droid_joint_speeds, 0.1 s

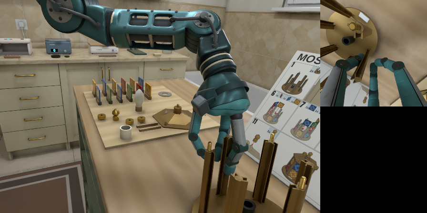R joints 54 33 59 -43 -68 -115, 325 -487 83, -6 -14 -99, 35 93 -15, 15, tips 0 -35 158, 10 6 150, -2 1 149. Torso joints 812. Base. Camera -5 -637 324, 68 63 -39, 70 -71 7

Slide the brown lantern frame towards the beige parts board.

[-0.32, -0.14, 0.23, -0.21, -0.41, 0.31, 0.87, 0.000, 0.022, -0.027, -0.028, -0.012, -0.028, 0.019, -0.017, -0.027, 0.000, 0.001, 0.000, 0.01]
